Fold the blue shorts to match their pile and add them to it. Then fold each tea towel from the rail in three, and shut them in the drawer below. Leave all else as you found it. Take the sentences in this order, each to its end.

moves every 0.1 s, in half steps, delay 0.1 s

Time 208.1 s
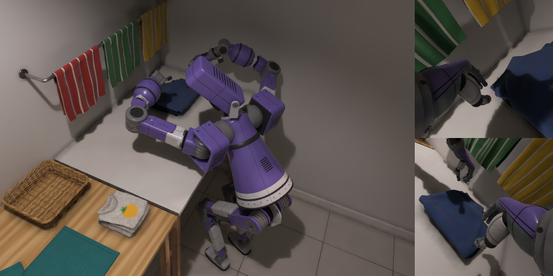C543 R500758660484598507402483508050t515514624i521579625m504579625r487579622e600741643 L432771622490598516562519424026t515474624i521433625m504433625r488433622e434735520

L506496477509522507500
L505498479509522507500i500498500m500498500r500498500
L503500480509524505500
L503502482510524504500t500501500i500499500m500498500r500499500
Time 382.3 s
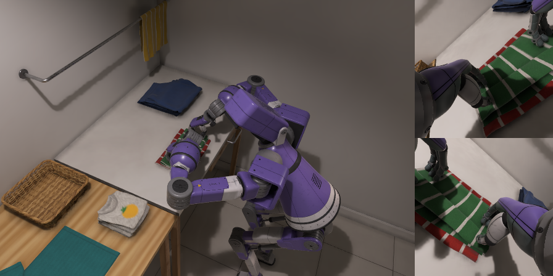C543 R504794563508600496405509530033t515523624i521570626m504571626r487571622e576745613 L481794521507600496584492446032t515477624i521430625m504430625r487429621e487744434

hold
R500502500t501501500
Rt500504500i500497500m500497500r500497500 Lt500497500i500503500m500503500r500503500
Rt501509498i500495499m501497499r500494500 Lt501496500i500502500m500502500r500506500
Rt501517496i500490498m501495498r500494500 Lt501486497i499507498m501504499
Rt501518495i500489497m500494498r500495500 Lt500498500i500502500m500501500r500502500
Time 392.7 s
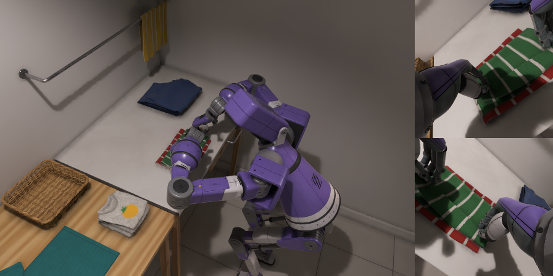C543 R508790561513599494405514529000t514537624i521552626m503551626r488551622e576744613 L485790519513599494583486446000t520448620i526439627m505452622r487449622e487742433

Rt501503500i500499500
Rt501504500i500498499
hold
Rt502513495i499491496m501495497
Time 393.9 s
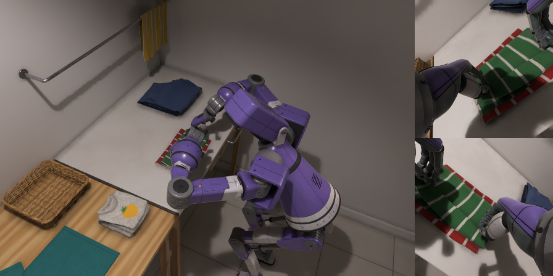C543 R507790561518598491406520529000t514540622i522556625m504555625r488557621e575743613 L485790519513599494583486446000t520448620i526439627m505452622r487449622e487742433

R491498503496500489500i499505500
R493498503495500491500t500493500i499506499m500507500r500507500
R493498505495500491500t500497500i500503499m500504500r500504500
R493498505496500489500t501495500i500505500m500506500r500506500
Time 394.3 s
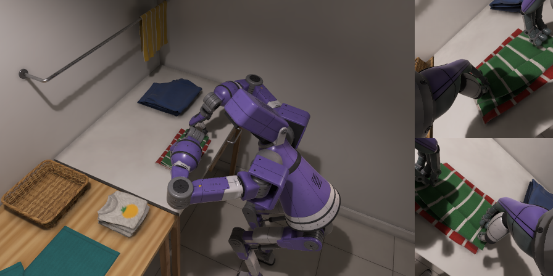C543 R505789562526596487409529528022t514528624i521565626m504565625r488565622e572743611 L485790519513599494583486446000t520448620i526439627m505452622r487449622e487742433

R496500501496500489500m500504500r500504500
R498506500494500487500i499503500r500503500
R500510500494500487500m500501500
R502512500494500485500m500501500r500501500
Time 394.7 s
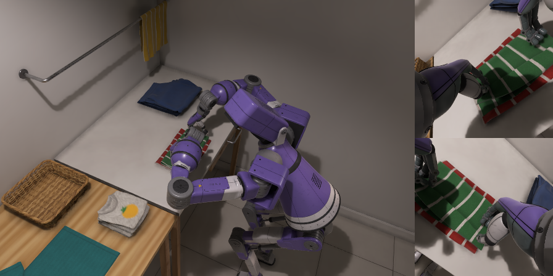C543 R505789562534593484411537527030t515525624i521569626m504569626r488570622e570743610 L485790519513599494583486446000t520448620i526439627m505452622r487449622e487742433

R502512500494500485500t500499500i500501500
R500510500494500487500
R502508498494500489500
R507504497
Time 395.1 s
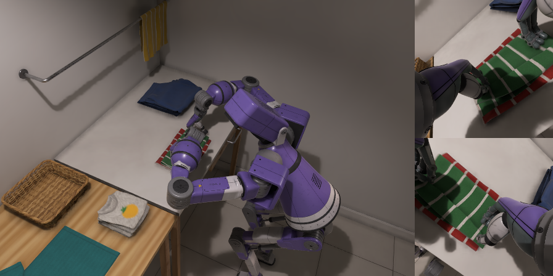C543 R505792562544587479416548525031t515524624i521570626m504570626r488571622e567745609 L485790519513599494583486446000t520448620i526439627m505452622r487449622e487742433

R507502497i500499500
R509500497
R509500497t500501500m500499500r500499500
R507500495
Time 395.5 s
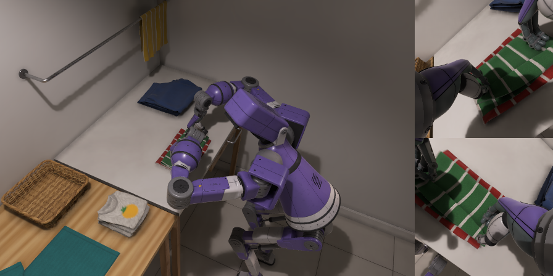C543 R507792561545586478417550524031t515524624i521570626m504570626r488571622e568745609 L485790519513599494583486446000t520448620i526439627m505452622r487449622e487742433

R505502497
hold
R502500500
hold
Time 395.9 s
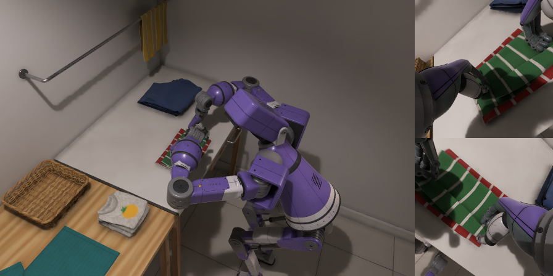C543 R508792561545586478417550524030t515525624i521569626m504569626r488570622e568745610 L485790519513599494583486446000t520448620i526439627m505452622r487449622e487743433

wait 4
R500502500i500499500m500499500r500496500
R502502498t500506499i500495499m500497499r500494500
R504504499t500501500i500497500m500497500r500498500
R504504499t500503500i500495500m500495500r500497500
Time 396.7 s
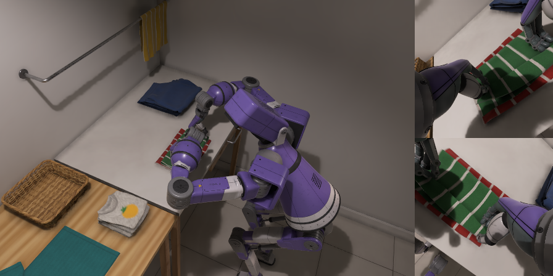C543 R508793561545586478417550524025t515527624i521566625m504567625r488565622e568745610 L485790519513599494583486446000t520448620i526439627m505452622r487449622e487742433

R504502499t500502500
R504502499t500503501i500495500m500495500r500496500
R504502499t500503501
R502504498t500504500i500496500m500496500r500496500e500496500
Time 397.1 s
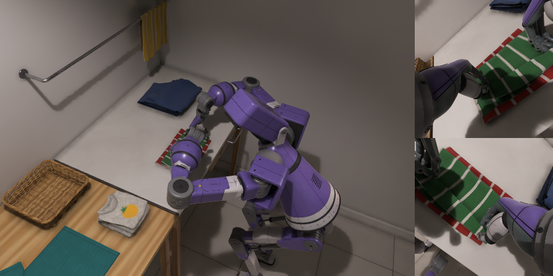C543 R509793560545586478417550524016t515530625i521561625m504561625r488562622e569746610 L485790519513599494583486446000t520448620i526439627m505452622r487449622e487742433

R502504498t500504500i500499500m500499500e502494500
R505502497t501509497i500495498m500497499r500493500
R505502497t502521492i500488495m501493497
R504504499t503531485i499482492m501490495r500495500
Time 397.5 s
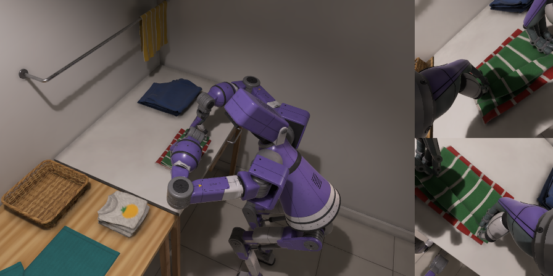C543 R510794560545587478417550524001t516540622i521555623m504557624r487555622e569745610 L485790519513599494583486446000t520448620i526439627m505452622r487449622e487742433

R504504501t503527486i499484493m501492496
R504504499m500493497
hold
R500500500502500500500t503526486i499482493m500492497r500499500
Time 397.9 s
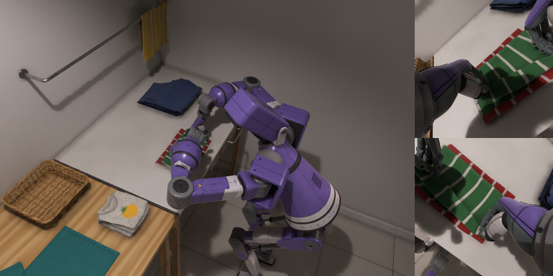C543 R511795559545586478417550524000t516542622i520556624m504556624r487553622e570745610 L485790519513599494583486446000t520448620i526439627m505452622r487449622e487742433

Rt503527486
Ri501481492m500491497r500499500
Rt505528486r500498500
Ri501480491m501491496
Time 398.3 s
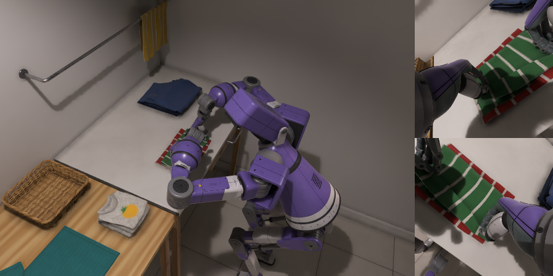C543 R511794560545587479417549525000t516542622i523555625m504555624r487552622e570745610 L485790519513599494583486446000t520448620i526439627m505452622r487449622e487742433

Rt504527486i494482492m501490495r500498500
Rm501489495r500498500
hold
Rt505526486i494483492
hold
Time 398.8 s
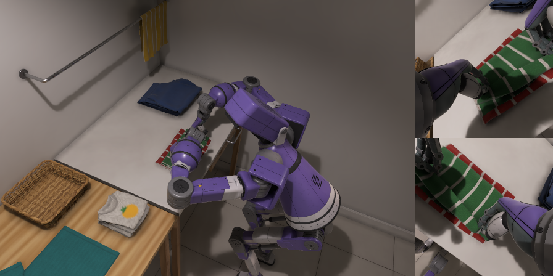C543 R511794560545587479417549524000t515545621i526552624m504555625r487550622e570745610 L485790519513599494583486446000t520448620i526439627m505452622r487449622e487742433

Rr500499500
Rt506527486i496481491m501489495
R500498500500500502500 L500498500
R500496500501500504500m501488495 L500496500
R500492502505500509500t506527485r500499500 L498494500
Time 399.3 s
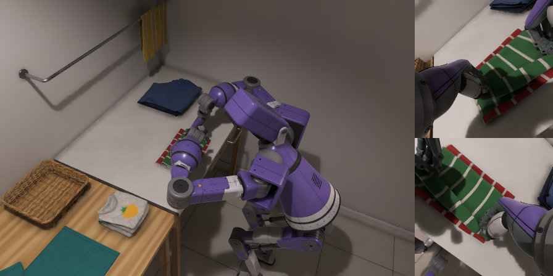C543 R511794560544587479416549524000t513545622i523553625m503555625r487549622e570745610 L485790519513599494583486446000t520448620i526439627m505452622r487449622e487742433

R500488502506500513500i496480490 L498492500
R498486500508500515500i496479490m502487494 L498490500
R498486500507500517500 L500488502
R498486500507500517500t506528484 L500488502
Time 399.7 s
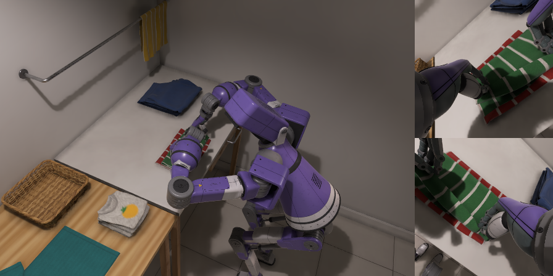C543 R510792560536592484412539526000t513545622i523553625m502555625r487548622e572744611 L485788519513599494583486446000t520448620i526439627m505452622r487449622e487742433

R498486502507500517500r500499500 L500490502
R498486502507500517500 L498490500
R498486500508500515500 L498490500
R500486500508500515500 L498490500
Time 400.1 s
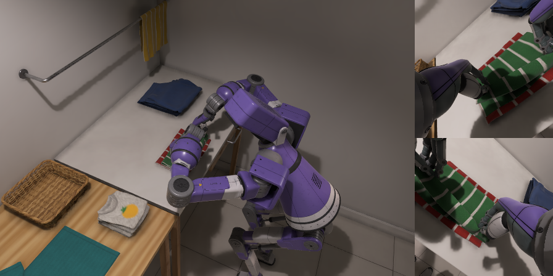C543 R509789560523597489408526528000t513545622i523553625m502554626r487547622e574743612 L485786519513599494583486446000t520448620i526439627m505452622r487449622e487741434

R500488500506500515500 L498490502
R498490500504500513500 L500492502
R498492500505500509500 L500494500
hold
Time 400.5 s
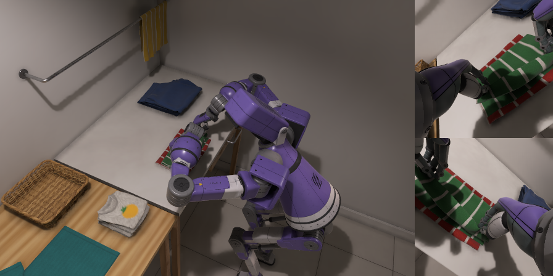C543 R509787560514599493406515529000t513545622i523553625m502554626r487547622e576743613 L485784520513599494583486446000t520448620i526439627m505452622r487449622e487740434

L500498500
hold
hold
R498496502500500502500 L498498500502502502500
R495494503 L498496500
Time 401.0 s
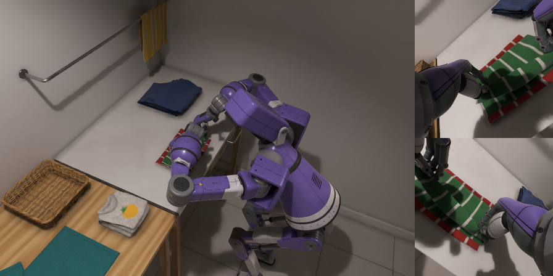C543 R509786561513599494405514529000t513545622i523553625m502554626r487547622e576742613 L485784520513599494583486446000t520448620i526439627m505452622r487449622e487740434

R493490503501500504500 L498492500501500504500
R491486505503500505500 L496490501501500504500
R489482506503500507500e500484498 L495488503503502507500
R487480506503498507500 L493486503503502507500
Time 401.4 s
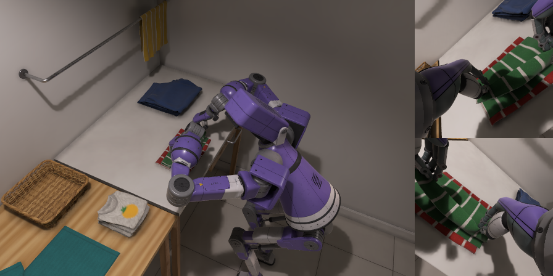C543 R507784562510599495405511530000t513545622i523553625m502554626r487547622e576742613 L484782520510599495583489445000t520448620i526439627m505452622r487449622e488739434

R485480508505498509500 L493484503503500507500
R483478507505500509500 L489482504505500509500
R483478507503500509500 L489482506505502509500
R482478509503498509500 L487482506505502509500
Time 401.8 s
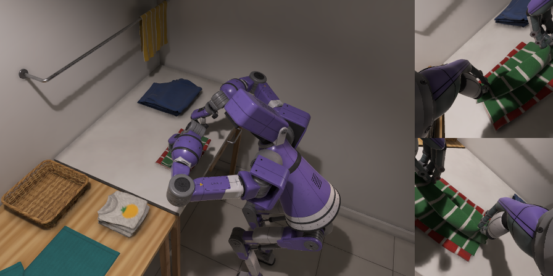C543 R503779563504600498404504529000t513545622i522553625m502554626r487547622e576739613 L482779521503600498583496444000t520448620i526439627m505452622r487449622e488738433

R480478509505498509500 L487482506505500509500
R480478509505500509500 L485482506505500509500
R483480507505500509500 L485482506503502509500
R483480507505500509500 L483480507503502509500
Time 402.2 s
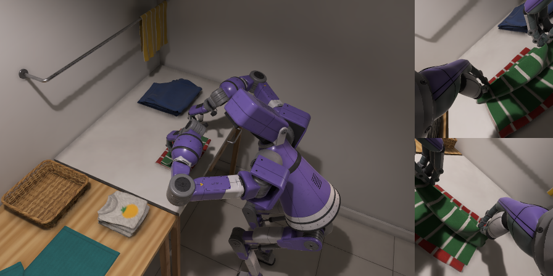C543 R498774565497600501404496528000t513545622i522553625m502554626r487547622e576738612 L478774522497600501582504443000t520448620i526439627m505452622r487449622e488737433

R482480509505500509500 L482480509505500509500
R480480511504500511500 L480480509505500509500r500501500e500488502
R480480509504500511500 L480480511505500509500
R480480511505500509500 L478478511505500509500
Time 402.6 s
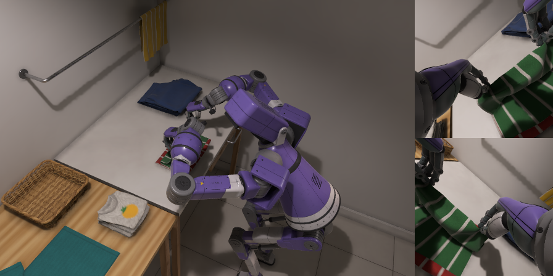C543 R494770567490599505405489528000t513545622i522553625m502554626r487547622e575737612 L474770525490599505581511443000t520448620i526438627m505452622r487450622e488735434

R478482511505500509500 L478482509505500509500
R476482510504500511500 L478482511504500511500
R478484509504500511500 L478484511504500511500
R478486511505500509500 L478486511505500509500
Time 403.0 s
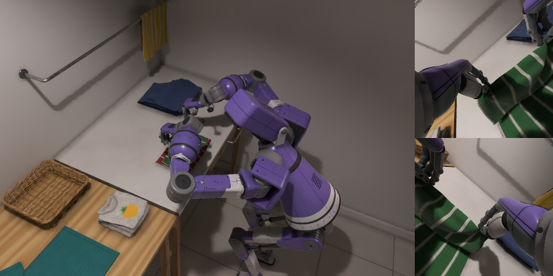C543 R490766569484598507405482527000t513545622i522553625m502554626r487547622e575737612 L469766527484598507581517443000t520448620i526438627m505452622r487450622e488735434

R476488510505500509500 L476488510505500509500
R476488512505500509500 L476490510505500509500
R476490512503500509500e496496497 L476492512505500509500
R476490512502500510500e498496498 L476492512505500509500
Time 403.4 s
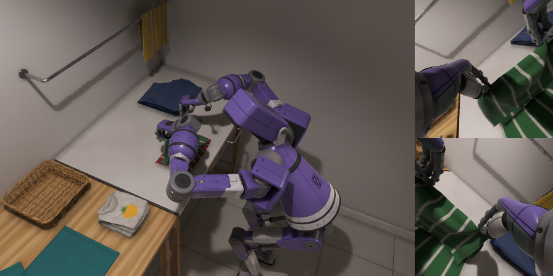C543 R484764572477597511407475527000t513545622i522553625m502554626r487547622e573737611 L463764530477597511579525444000t520448620i526438627m505452622r487450622e488735436

R476492510504500511500 L476492510505500509500
R478494511505500509500 L478494511505500509500
R480496509503500507500 L480494509505500509500
R485498508503500507500 L483496507503500507500
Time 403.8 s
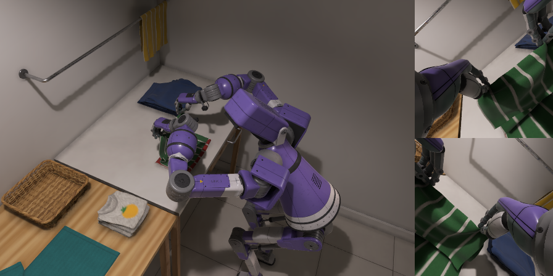C543 R479762575471595513409469526000t513545622i522553625m502554626r487547622e573737611 L459762532472595513578531445000t520448620i526438627m505452622r487450622e487736436

R487498506 L487498506501500504500
R491498505501500504500 L491500505502500502500e500492500
R496500501 Le502494500
hold
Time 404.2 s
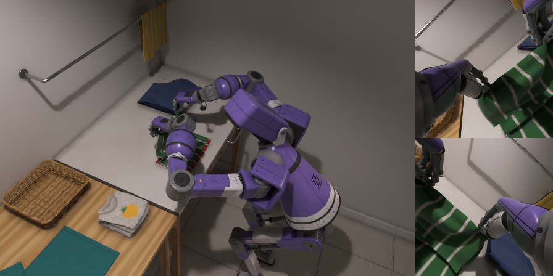C543 R477762576468594514410466526000t513545622i522553625m502554626r487547622e572737611 L456762533469594515577534445000t520448620i526438627m505452622r487450622e487736437

R500500500
hold
hold
hold
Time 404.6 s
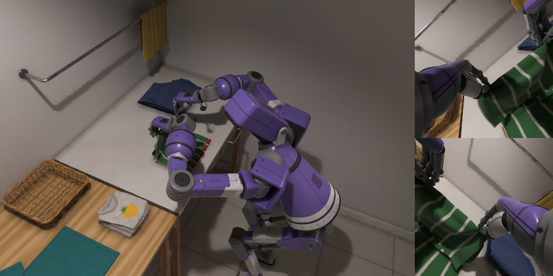C543 R477762576468594514410466525000t513545622i522553625m502554626r487547622e572738611 L456762533469594515577534445000t520448620i526438627m505452622r487450622e487736437

hold
hold
hold
hold
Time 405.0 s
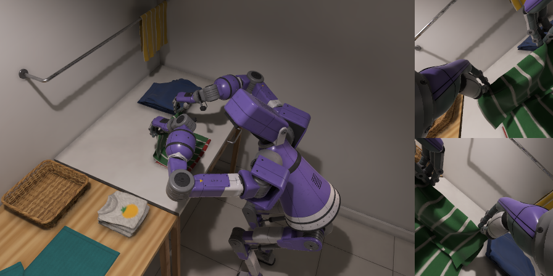C543 R477762576468594514410466526000t513545622i522553625m502554626r487547622e572738611 L456762533469594515577534445000t520448620i526438627m505452622r487450622e487736437

hold
hold
hold
hold
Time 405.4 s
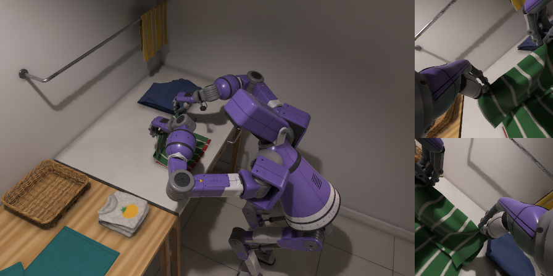C543 R477762576468594514410466526000t513545622i522553625m502554626r487547622e572738611 L456762533469594515577534445000t520448620i526438627m505452622r487450622e487736437

hold
hold
hold
R502502498 L502502498
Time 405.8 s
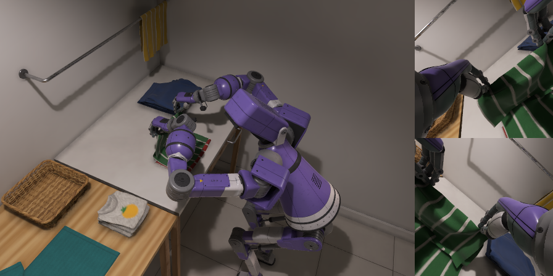C543 R477762576468594514410466526000t513545622i522553625m502554626r487547622e572738611 L456762533469594515577534445000t520448620i526438627m505452622r487450622e487736437

R507504497 L507504497500500502500
R513506494502500500500 L513506494
R517508493 L517508493502500502500
R520512489504498503500 L520512489501500504500
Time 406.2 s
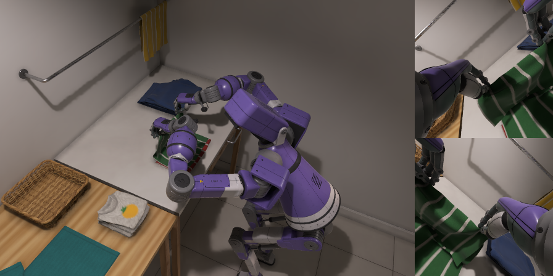C543 R479763575468594515410465525000t513545622i522553625m502554626r487547622e573738611 L458763532468594515576535445000t520448620i526438627m505452622r487450622e487736436

R522514489 L522516489
R522516489502498500500 L524516490500502502500
R522516489 L524516490
R522518489502496500500 L522518489498502500500
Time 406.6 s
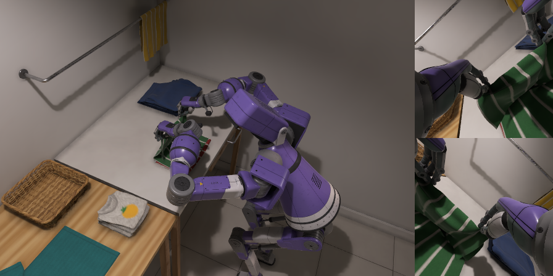C543 R484766572467593516410464523000t513545622i522553625m502554626r487547622e575740613 L463766530466593516575537445000t520448620i526439627m505452622r487450622e488738433

R524518490 L522518489498502502500
R522518489500496498500e512500504 L522518489498504502500
R520518489 L522518489
R522520489500498498500 L522520489
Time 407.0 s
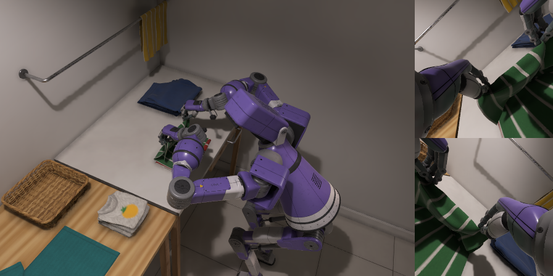C543 R488769570467593516409464521000t513545622i522553625m502554626r487547622e577741613 L467769528466593516573537443000t520448620i526439627m505452622r487450622e488740431

R520520491 L520520491500502500500
R517518493502498500500 L517518493
R515516492 L515516492498502500500
R511512496500498500500 L511512494498502500500
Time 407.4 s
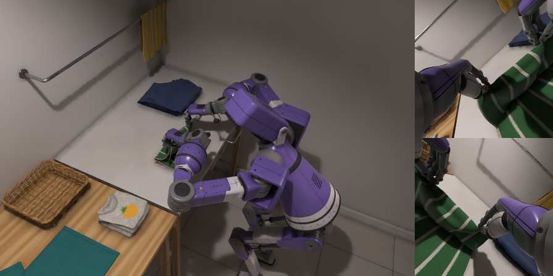C543 R492773568467593516409464519000t513545622i522553625m502554626r487547622e579742614 L472773526466593516573537442000t520448620i526439627m505452622r487450622e488742430

R509508497 L507508497
L504504501e500494500
L502502500
hold
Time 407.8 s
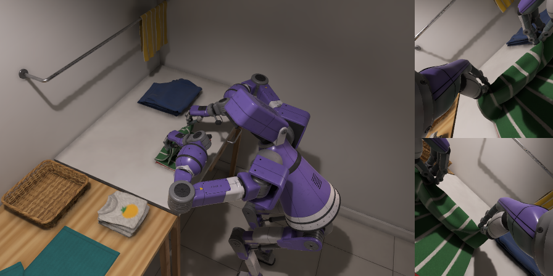C543 R493775568467593516409464519000t513545622i522553625m502554626r487547622e580744615 L473775525466593516572537441000t520448620i526439627m505452622r487450622e489742429

hold
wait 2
R502504498 L502502498
R505506497500498498500 L505504497498502498500
R509510495 L509508495
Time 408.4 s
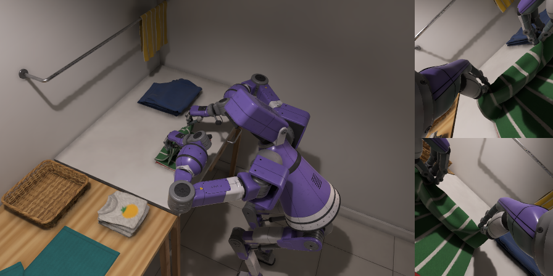C543 R494775568467593516408464518000t513545622i522553625m502554626r487547622e580744615 L474775525466593515572536441000t520448620i526439627m505452622r487450622e489742429

R511512494498498498500 L511512496498502498500
R515516494499498496500 L515516494499502496500
R517518493499498496500 L517518493497504495500
R518520491499496496500 L518518491497504495500
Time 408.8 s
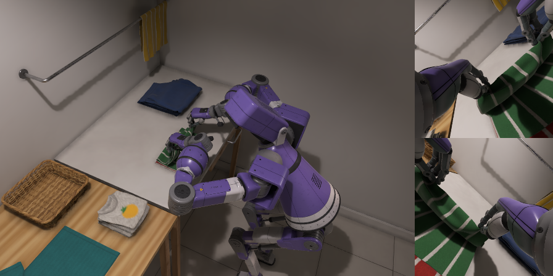C543 R496778566469594515407467517000t513545622i522553625m502554626r487547622e581745615 L476778524469594515572534439000t520447620i526439627m505452622r487450622e489743428

R518520491499496494500e508500503 L518520491497502495500
R519520493499496494500e508498501 L520520491497502495500
R519518493499498496500 L518520491497504495500
R518520491499498496500 L517522493497504495500
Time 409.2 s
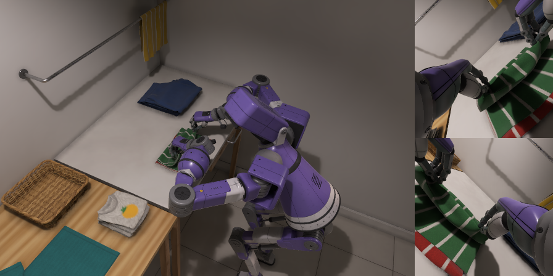C543 R501783564472595513406470515000t513545622i522553625m502554626r487547622e583746616 L481783521472595513571530437000t520447620i526439627m505452622r487450622e489745426

R518520491499498494500 L517522493497502495500
R517520493497498491500 L517520493497502493500
R517520493497498491500 L518520491495502491500
R517520493497498493500 L518520491495502491500
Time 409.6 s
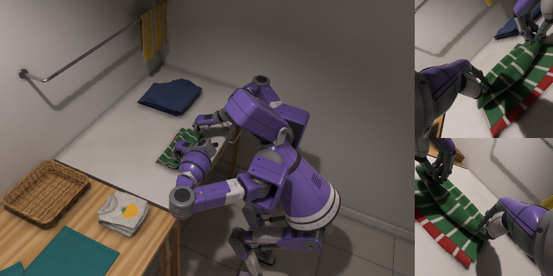C543 R505787562477597511404476514000t513545622i522553625m502554626r487547622e584747616 L485787520477597511572525435000t520447620i526439627m505452622r487450622e490746425

R515520492497498493500 L517520493495502493500
R513518492495498493500 L515518494497502493500
R511514494497500493500 L511514496497500493500
R509510495499500496500 L509510495e500496500
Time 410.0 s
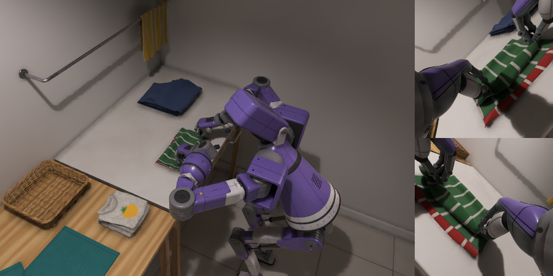C543 R508791561481598509403480514000t513545622i522553625m502554626r487547622e584748616 L488791518482598509572519433000t520447620i526439627m505452622r487450622e490748425

R507508497 L507508497498500498500
R504504499498500498500
R502502500
hold
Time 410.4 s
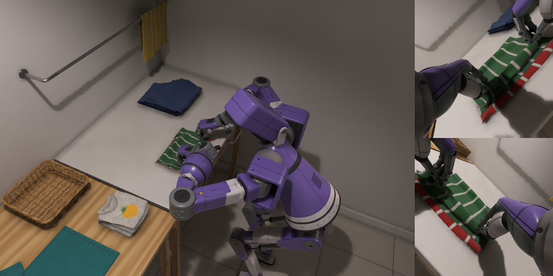C543 R509792560483598508403482514000t513545622i522553625m502554626r487547622e585749616 L489792518483598508572518433000t520447620i526439627m505452622r487450622e490747425

hold
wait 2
R502500498498500498500 L502500498499500496500
R505500497497500493500 L507500497497500493500
R507500497497500491500 L509502495497500491500
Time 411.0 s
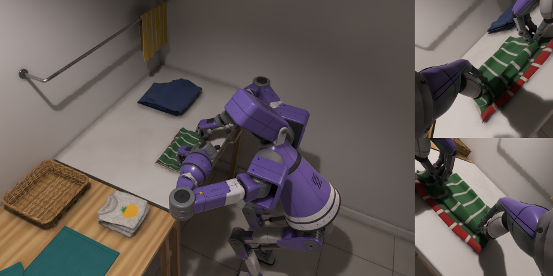C543 R510792560484599507402484514000t513545622i522553625m502554626r487547622e585749616 L489792517485599507573516433000t520447620i526439627m505452622r487450622e490747425

R507500497497500491500 L507502495497500491500
R507502497497500491500 L507502497495500491500
R507502497495500491500t507528485 L507500497495502493500m500503499
R506500499t505520490i497485493m503491495r500503500 L507500497497500493500t499487493i494521492m500501500r500498500
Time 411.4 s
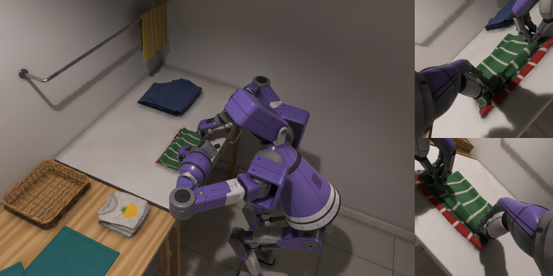C543 R511793559492600504401491514000t513545622i522553625m502554626r487547622e584747616 L491793516491600504573509432000t520447620i526439627m505452622r487450622e490746425

R506500499497500495500t503505498i498495497m502497498r500507500 L505500497499500494500t497503501i495512496m499495502r500495500
R506500499499498496500t503491502i499505499m502504499r500511500 L505500497499500496500t496517504i496504498m499490503r500492500
R504500499499500496500t504491503i501503500m501501499r500507500 L504500499497500495500t496517504i496505498r500494500
R504500499499500496500t504486503i500507500m501506500r500508500 L504500499497500495500t496524505i496501498m500485504r500493500
